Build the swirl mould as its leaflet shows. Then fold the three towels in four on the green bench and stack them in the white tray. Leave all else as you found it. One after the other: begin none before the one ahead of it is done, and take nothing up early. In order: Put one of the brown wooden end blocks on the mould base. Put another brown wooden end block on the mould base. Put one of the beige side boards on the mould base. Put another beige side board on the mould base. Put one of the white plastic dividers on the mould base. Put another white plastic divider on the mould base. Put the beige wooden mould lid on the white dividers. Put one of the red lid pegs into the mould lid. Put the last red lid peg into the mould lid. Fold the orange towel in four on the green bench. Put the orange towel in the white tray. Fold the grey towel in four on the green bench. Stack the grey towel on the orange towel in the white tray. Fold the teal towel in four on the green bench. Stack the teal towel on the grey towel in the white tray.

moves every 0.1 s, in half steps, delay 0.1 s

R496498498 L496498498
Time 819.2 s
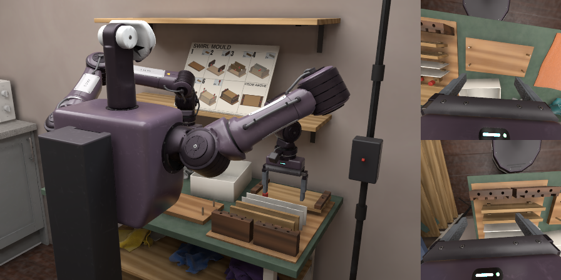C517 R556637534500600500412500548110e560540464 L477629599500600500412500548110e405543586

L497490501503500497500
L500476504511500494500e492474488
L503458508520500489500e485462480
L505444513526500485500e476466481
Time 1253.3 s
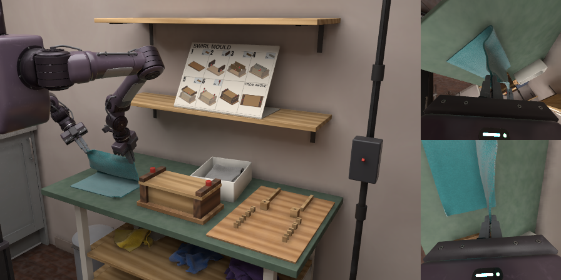C517 R415650643515591539543459580003e447538575 L360649672561572467577456546002e274546652

R491520476505500498500e507528490 L490520474517518492500
R489520475505500498500 L490520474517518492500
R488522477505500498500 L488520473516520489500e493518495
R488522477503500497500 L487520475516520489500e495520496
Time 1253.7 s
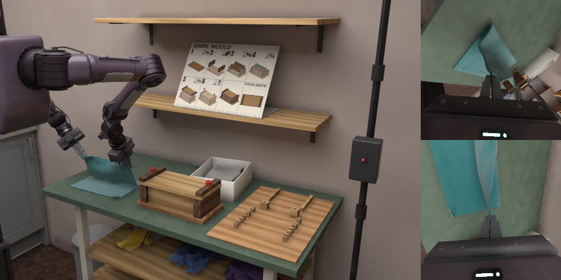C517 R413655638517589542543455578003e448543572 L358654666561572467580446528002e272547651

R486522477503500497500e501528494 L487522475517518492500e495518496
R488522477505500498500e505538485 L487522475517518492500e497520497
R491524476505500498500e503532488 L489524475517520492500e500518496
R491524476505500498500 L489524475517520492500e503514497
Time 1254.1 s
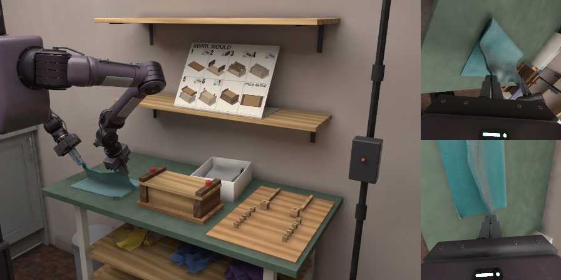C517 R410660633518588544542452577003e449549571 L354660661561572467578438509002e270551650

R491526476505500498500 L489524475517518492500e506512501
R490528478e497528492 L489526475516518489500e503516497
R488528477503500499500e499536487 L491526476516520489500e501522494
R490528478503500497500e495532491 L488528477517520492500
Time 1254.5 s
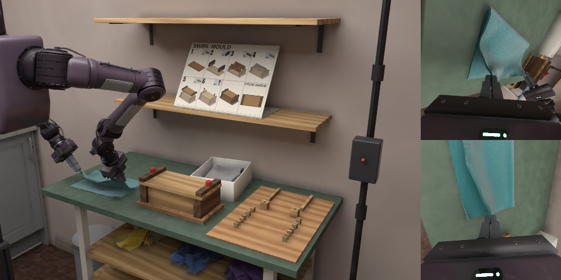C517 R407666629519586546542450576003e448555569 L352666656561572466573433489002e269554649

R489530480505500498500 L488530477517518492500
R490528483e493524495 L492526479515516491500e504522495
R492524483503500499500e497528488 L493524482514514493500e501524494
R495518487e497520492 L495518487511510496500e502518495
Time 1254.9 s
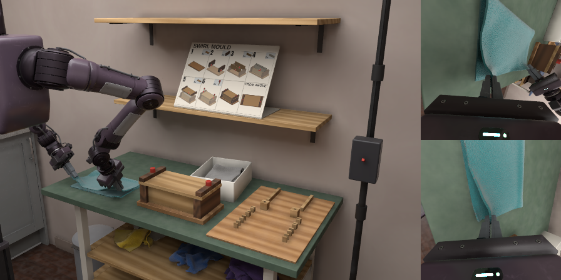C517 R405672625520585548541448575003e447561568 L350672652561572467567431474002e269558648

R498512490e496510498 L496512489506508496500
R499506493
L499502497
L501498498502500501500
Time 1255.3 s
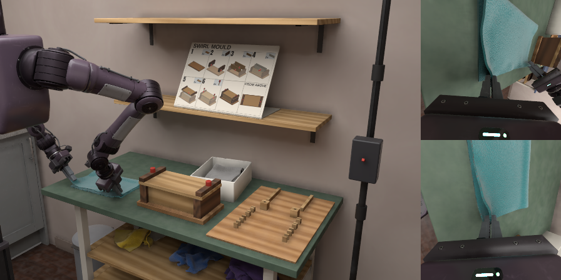C517 R405676623521585549541447574003e447564566 L349675651561572467563430466002e269560647

hold
hold
R500498496 L498500495
R498498495503500499521 L497500492500500500521
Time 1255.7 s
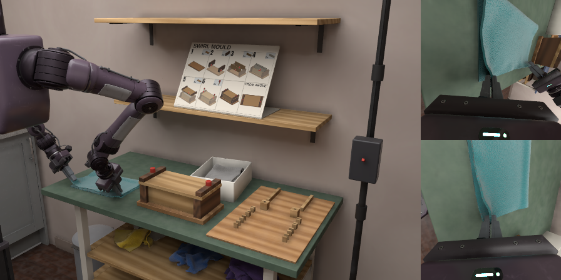C517 R404676623521585549541447574003e447564566 L349675651561572467564431466002e269560647

R499498493 L497498492
R499498493500500500500 L498498495
R500500496 L500498496
L500498496
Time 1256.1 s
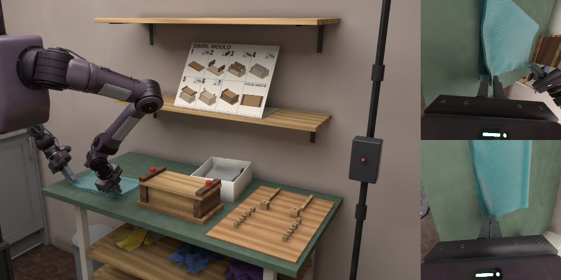C517 R404675622521585549541447574007e447564566 L349675650561572467564431466017e268560647

hold
R500498496
R497496492 L496496500
R496492489 L490492502
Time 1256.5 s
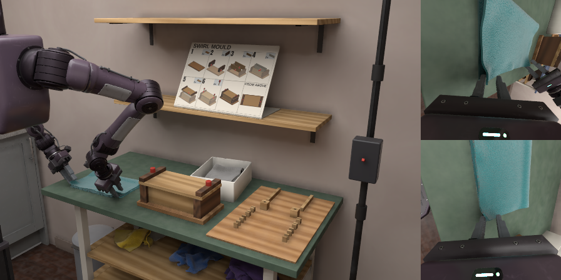C517 R404675622521585549541447574024e447564566 L348675650561572467564431466023e268560647

R494488484 L486488503
R491484481 L482484505
R490478478 L479480508
R490474478 L478478510
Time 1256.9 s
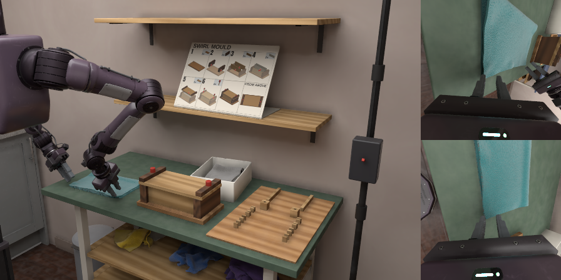C517 R402673619521585549541447574024e448563565 L346673651561572467564431466023e266558647

R495470481499504502500 L488480508501500503500
R500466485500510504504 L499482508504500506504
R505458483500514504500 L505480509506500511500
R507448479499518506506 L507480510509498515506
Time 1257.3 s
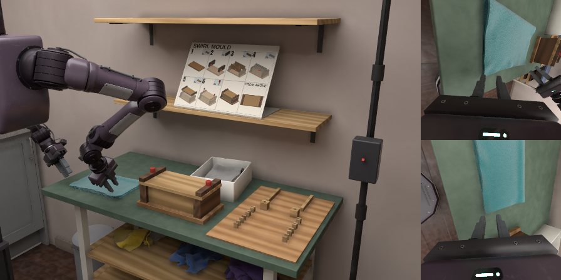C517 R401665615521585548546448572024e451562562 L343668654558575469566434465023e263554647

R511442481500522509500 L508480512509498515500
R514442484500524509505 L506482511507500514500
R516450489502526510500 L508486512510500513500
R518458495504526511500 L510490513510498513503
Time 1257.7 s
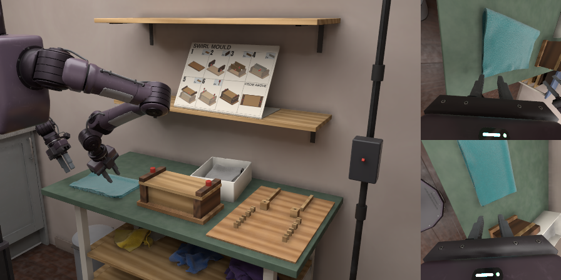C517 R403654612523586545558451565032e455563552 L344664656551582473572442462029e264550648

R520464500505526513500 L510494513507498514500
R520466504505526513504 L509496515507498514500
R522468505505524513500 L510498513508500517500
R523468508505524513500 L512498512508500517503
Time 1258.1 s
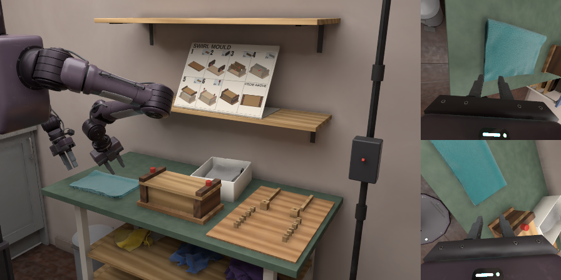C517 R408645613523587543576456547036e457563546 L346663660541589480579454459032e268548650

R524470510505526513500 L514500513507498514500
R526472511506526511504 L514500513507498514500
R524474510506526511500 L514502513507500514500
R521476511505526513500 L516502514507500514500
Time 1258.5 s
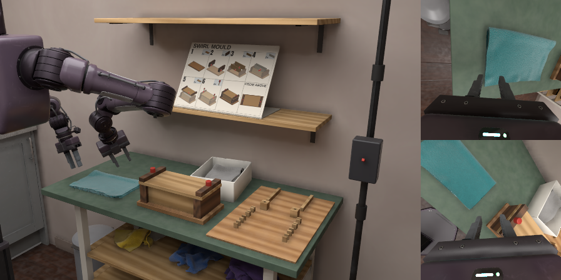C517 R414638615523588542588463529040e459561543 L349664664530594485584466458035e275546652

R521478511505526513500 L516504514506498516500
R522480510506524511500 L519506512507498514503
R521480511506524511500 L518508510508500512500
R521480511508526512503 L514506508506500511500
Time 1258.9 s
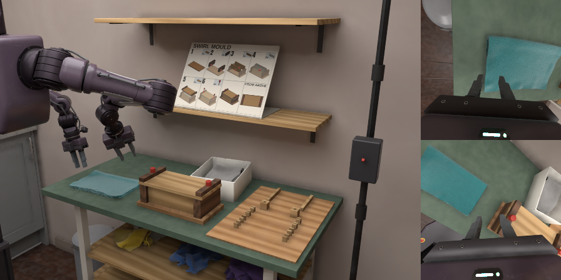C517 R418634618522588542595470512040e460560541 L353665667521597489587476457035e285547654

R519480512508526512500 L510504507505500509500
R518480514506526511500 L507504505504498506500
R520482515506526511500
R521484518506524511504
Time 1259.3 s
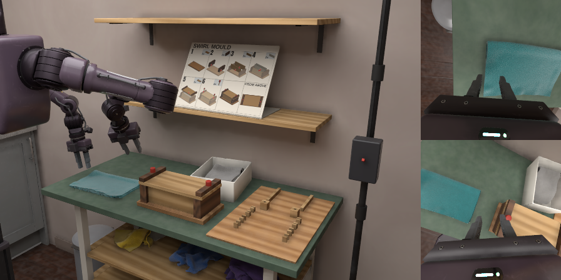C517 R423630622522588542597481489043e460558540 L356667669514599493589484457038e292547654

R519486517508524512500
R520486515508526512500
R520490515507524510500
R516492514505520509500
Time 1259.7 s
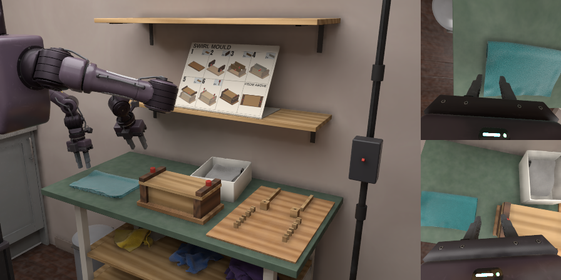C517 R428627626522588542595491469044e461558539 L356667669514599493589484457038e292547654

R510494511504514506500
R506494507503510503500
hold
R500498500
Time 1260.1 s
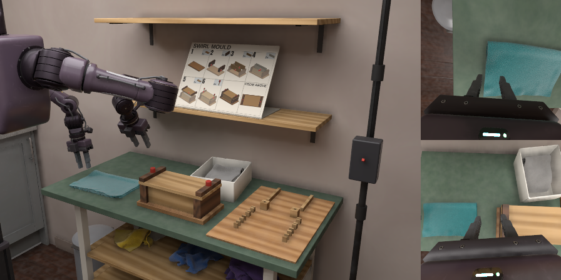C517 R431626628523588542591496459044e461558540 L356667669514599493589484457038e292547654

hold
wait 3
R496498498 L498498499
hold
R496498498
